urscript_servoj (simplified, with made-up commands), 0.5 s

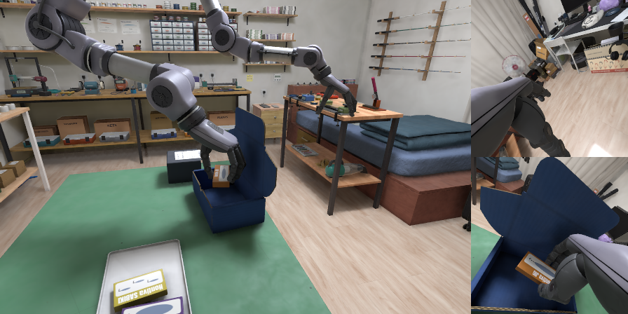R joints -29 13 105 22 -39 -16, 292 -310 95, 0 1 -100, 97 23 1, 34, tips 15 22 124, 23 70 126, 5 71 125, -13 71 122, -32 66 109. L joints 21 -12 64 -15 -48 7, 600 165 163, 0 0 -100, -100 0 0, 96, tips 15 12 123, 26 -105 124, 5 -106 125, -16 -106 122, -40 -102 103. Torso joints 720. Base. Camera 447 -854 358, -20 91 -36, 98 22 0
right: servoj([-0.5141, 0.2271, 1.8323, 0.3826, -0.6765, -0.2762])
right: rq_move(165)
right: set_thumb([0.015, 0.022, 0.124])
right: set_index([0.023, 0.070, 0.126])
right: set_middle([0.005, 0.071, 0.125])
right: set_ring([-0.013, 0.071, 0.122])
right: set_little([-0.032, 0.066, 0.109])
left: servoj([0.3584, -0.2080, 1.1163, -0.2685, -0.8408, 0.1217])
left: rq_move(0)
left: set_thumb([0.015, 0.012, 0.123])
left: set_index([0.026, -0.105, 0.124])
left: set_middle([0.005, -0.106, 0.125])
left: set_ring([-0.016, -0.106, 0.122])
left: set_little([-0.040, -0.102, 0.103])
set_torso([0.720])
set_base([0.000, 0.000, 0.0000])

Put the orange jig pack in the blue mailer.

right: servoj([-0.4143, 0.1817, 1.5642, 0.4769, -0.5321, -0.4419])
right: rq_move(205)
right: set_thumb([0.016, 0.034, 0.122])
right: set_index([0.022, 0.063, 0.124])
right: set_middle([0.005, 0.069, 0.125])
right: set_ring([-0.013, 0.069, 0.121])
right: set_little([-0.032, 0.065, 0.109])
set_base([0.000, 0.000, -0.0003])
